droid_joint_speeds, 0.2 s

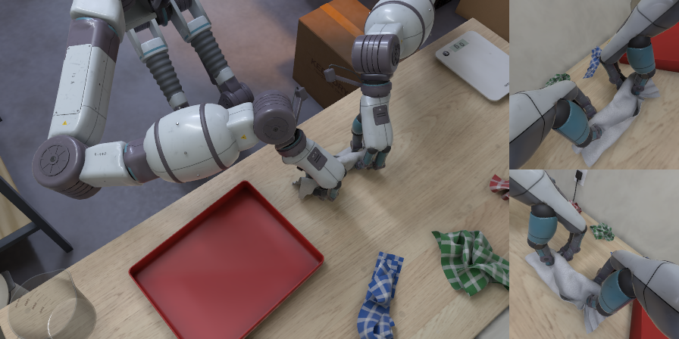R joints 108 42 -65 112 59 -78 48, 763 -67 883, -5 8 -100, 95 31 -2, 0, tips 23 44 153, 30 66 155, 6 61 154. L joints 111 43 -68 113 59 -77 51, 759 62 884, -4 -8 -100, -95 30 1, 8, tips 23 -43 153, 29 -74 155, 6 -70 154. Torso joints 279. Base. Camera 1069 -467 1790, -41 29 -87, 58 82 0

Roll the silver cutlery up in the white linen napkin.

[-0.02, -0.02, -0.01, -0.07, -0.02, 0.04, -0.04, 1.00, 0.000, 0.000, 0.000, 0.000, 0.000, 0.000, 0.000, 0.000, 0.000, -0.02, -0.03, -0.01, -0.06, -0.02, 0.03, -0.04, 1.00, 0.000, 0.000, 0.000, 0.000, 0.000, 0.000, 0.000, 0.000, 0.000, 0.000, 0.000, 0.000, 0.00]
